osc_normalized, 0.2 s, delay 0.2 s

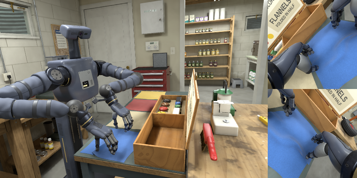R 446 -323 6, -1 0 -100, 95 32 -1, 63, tips 14 12 128, 21 91 128, 3 89 129, -14 90 125, -31 89 109. L 431 -140 10, 0 -1 -100, -99 17 0, 51, tips 15 -13 125, 21 -78 126, 4 -81 125, -12 -81 122, -29 -83 110. Base. Camera 854 -855 432, -41 88 -25, 91 41 -7

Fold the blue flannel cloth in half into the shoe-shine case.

[-0.002, -0.001, 0.010, 0.000, 0.000, 0.000, -1.00, 0.000, 0.000, 0.000, 0.000, 0.000, 0.000, 0.000, 0.015, -0.005, 0.000, 0.000, 0.000, 0.004, 0.013, -0.006, 0.000, 0.002, 0.007, 0.000, 0.000, 0.000, -0.99, 0.000, 0.000, 0.000, 0.000, -0.012, -0.003, 0.000, 0.000, 0.000, 0.000, -0.022, 0.000, 0.000, -0.014, -0.007, 0.000, 0.000, 0.000]
